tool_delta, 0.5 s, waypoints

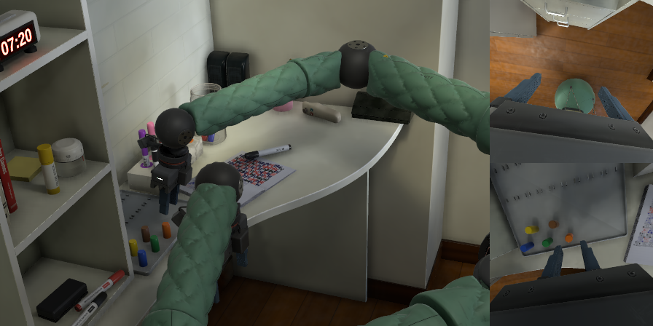R -240 924 1484, -19 98 8, 39 0 92, 34. L -94 903 1168, 0 100 0, 45 0 90, 110. Base. Camera 1768, -3 49 87, 100 7 0

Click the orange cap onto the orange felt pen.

R497494563500500500500 L500500500500500500500 B500500500
